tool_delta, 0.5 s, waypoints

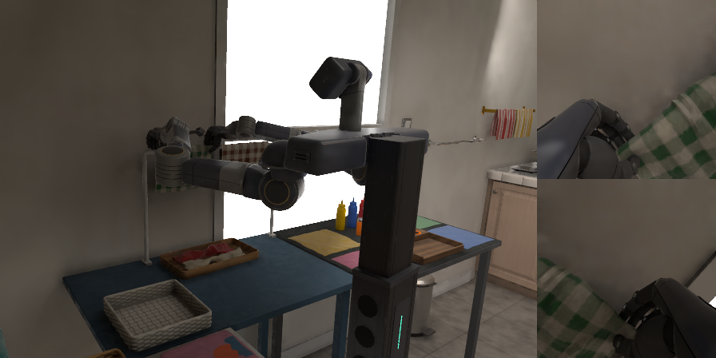R -229 264 1728, -38 82 42, -55 -57 61, 15, tips 15 33 124, 21 64 125, 4 64 125, -13 60 122, -28 61 109. L -393 264 1605, -30 82 49, 43 57 -70, 15, tips 15 -34 123, 21 -64 125, 4 -64 125, -13 -61 122, -28 -62 110. Base. Camera 706, 1 22 98, 100 -4 0

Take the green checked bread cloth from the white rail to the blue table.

R500500493500500500485t501513496i500492498m500498499r500497499l500500500 L500500493500500500485t501490497i500506498m500502499r500502500l500500500 B499500500
